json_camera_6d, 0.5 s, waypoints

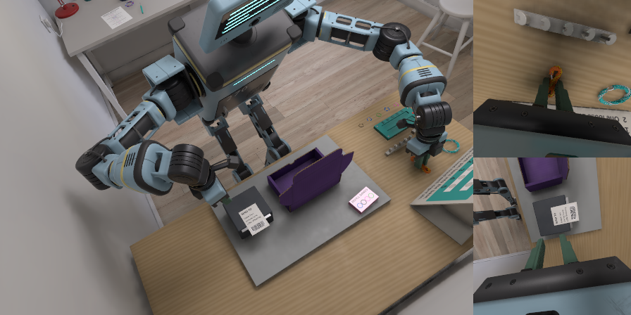R -35 102 842, 35 42 84, 49 68 -54, 30. L 612 18 1032, 25 66 71, 87 -48 14, 14. Base. Camera 975, -17 -54 -82
{"right": {"position": [-0.035, 0.102, 0.842], "rotation": [0.800, -0.599, -0.038, 0.486, 0.684, -0.543], "gripper": 0.030}, "left": {"position": [0.612, 0.018, 1.032], "rotation": [-0.431, -0.578, 0.694, 0.867, -0.477, 0.141], "gripper": 0.014}, "base": [0.000, 0.000, 0.000]}

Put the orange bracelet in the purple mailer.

{"right": {"position": [-0.035, 0.102, 0.842], "rotation": [0.800, -0.599, -0.038, 0.486, 0.684, -0.543], "gripper": 0.030}, "left": {"position": [0.599, -0.003, 0.997], "rotation": [-0.431, -0.577, 0.694, 0.867, -0.477, 0.141], "gripper": 0.007}, "base": [0.000, 0.000, 0.000]}
